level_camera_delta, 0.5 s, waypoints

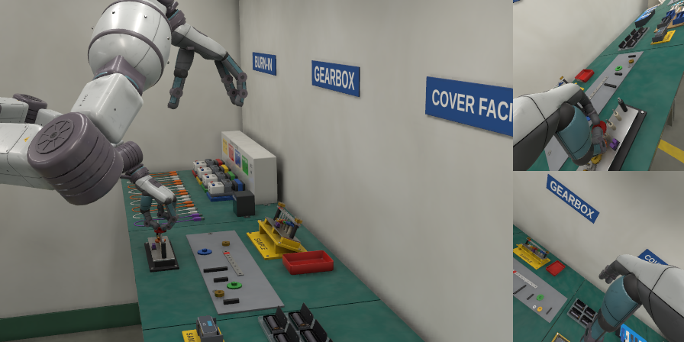R -115 153 1408, 0 100 0, 94 0 34, 119, tips 21 -14 152, 30 130 154, 6 130 155. L -307 601 1886, 2 100 -4, -95 3 30, 0, tips 25 -43 133, 27 -70 136, 9 -55 79. Base. Camera 691, -1 22 98, 100 2 0

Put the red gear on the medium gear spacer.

R499501500500500500500 L500506500500500499500t500496498i501504497m500500500 B500500500
